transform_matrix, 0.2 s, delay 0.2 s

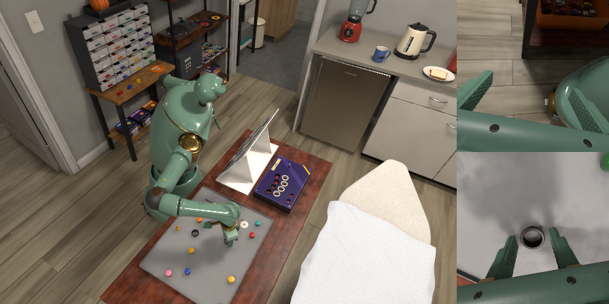R 384 -571 745, 0 -1 -100, -41 91 -1, 46. L 209 352 558, 49 -42 -77, -65 -76 0, 110. Base. Camera 403 -1207 1930, -4 71 -71, 100 8 3
right matrix: -0.914 -0.405 0.001 0.384 -0.405 0.914 -0.009 -0.571 0.002 -0.009 -1.000 0.745; gripper: 0.046
left matrix: 0.581 -0.652 0.487 0.209 -0.503 -0.758 -0.415 0.352 0.640 -0.003 -0.768 0.558; gripper: 0.110
base: 0.000 0.000 0.000

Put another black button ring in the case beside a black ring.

right matrix: -0.914 -0.405 0.002 0.384 -0.405 0.914 -0.009 -0.571 0.002 -0.009 -1.000 0.745; gripper: 0.006
